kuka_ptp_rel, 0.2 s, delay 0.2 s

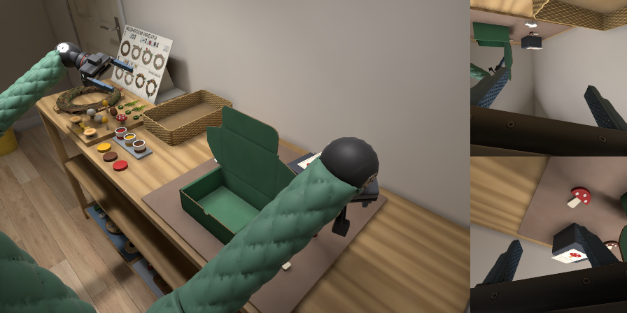R joints 7 18 30 111 30 -98 130, 668 -594 169, 51 6 -86, -47 85 -22, 80. L joints 9 23 4 108 87 -78 109, 722 254 230, 33 -89 -32, 93 26 24, 110. Torso joints 862. Base. Camera 152 -694 643, 64 49 -59, 60 -80 0

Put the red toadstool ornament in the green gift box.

R: PTP_REL {A1 0.49, A2 5.36, A3 -6.47, A4 -5.05, A5 7.29, A6 -1.82, A7 -6.68}
L: PTP_REL {A1 -0.01, A2 0.01, A3 0.01, A4 0.06, A5 -0.01, A6 0.00, A7 0.04}
